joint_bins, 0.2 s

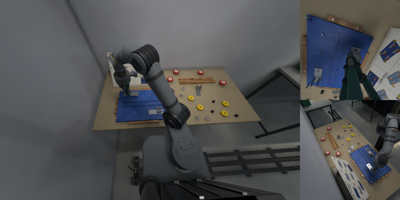R joints -9 -35 36 86 -19 68 -124, 513 310 111, 0 0 -100, 50 86 0, 9. Torso joints 731. Base. Camera 12 164 734, 56 -4 -83, -6 -100 0

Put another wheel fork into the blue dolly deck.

127 131 134 123 129 125 127 0 128 128 128 128
